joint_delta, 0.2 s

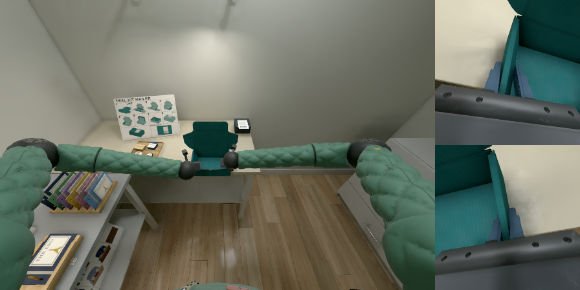R joints 70 36 -103 109 29 -70 91, 752 -72 823, 57 0 -82, 0 -100 1, 9. L joints 73 43 -112 115 9 -68 105, 743 146 839, 75 0 -66, 3 -100 4, 24. Torso joints 777. Base. Head 0 42. Camera 147 0 1543, 74 0 -68, 0 -100 0

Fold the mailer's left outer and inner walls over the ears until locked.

R497500499502484502507495 L516500493502540499464490 B500500500 E501500
